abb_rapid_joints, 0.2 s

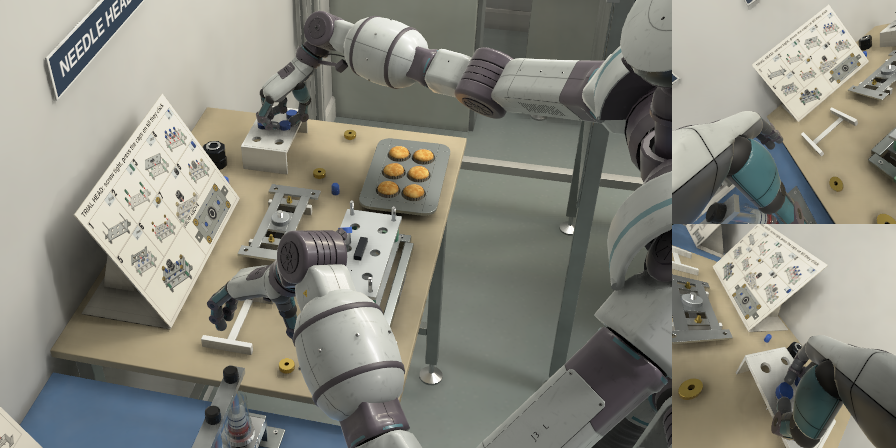R joints 59 45 -12 37 73 -71 -66, 773 -695 70, 4 2 -100, 86 51 4, 11, tips 24 35 133, 26 79 135, 8 55 82. L joints 54 33 -50 114 33 -85 41, 656 52 163, 0 1 -100, -96 27 0, 119, tips 22 14 152, 30 -130 153, 6 -130 155. Torso joints 554. Base. Camera 322 1166 1349, 14 -76 -64, -99 -15 -3
T_ROB_R: MoveAbsJ [58.9,44.9,-11.9,36.5,73.0,-70.8,-65.5], vmax, fine, tool0;
T_ROB_R: g_MoveTo 11.1;
T_ROB_R: Set_thumb [24.3,35.3,132.9];
T_ROB_R: Set_index [26.1,79.0,135.1];
T_ROB_R: Set_middle [8.4,54.6,81.6];
T_ROB_L: MoveAbsJ [54.5,33.5,-50.0,114.4,32.7,-84.9,41.0], vmax, fine, tool0;
T_ROB_L: g_MoveTo 119.0;
T_ROB_L: Set_thumb [22.0,14.1,151.8];
T_ROB_L: Set_index [29.7,-130.1,153.0];
T_ROB_L: Set_middle [5.8,-130.5,155.0];
Set_torso [553.8];
Set_base [0.0,0.0,0.0];

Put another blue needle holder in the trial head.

T_ROB_R: MoveAbsJ [58.8,45.2,-11.9,37.5,72.9,-71.2,-64.7], vmax, fine, tool0;
T_ROB_R: g_MoveTo 7.8;
T_ROB_R: Set_thumb [24.8,35.9,131.7];
T_ROB_R: Set_index [26.1,75.8,133.8];
T_ROB_R: Set_middle [8.3,54.6,81.5];
T_ROB_L: MoveAbsJ [54.4,33.5,-50.0,114.3,32.7,-84.9,41.0], vmax, fine, tool0;
T_ROB_L: Set_thumb [22.0,14.2,151.9];
T_ROB_L: Set_index [30.1,-130.0,154.0];
T_ROB_L: Set_middle [5.9,-131.2,154.9];
Set_base [0.0,-0.1,0.0];
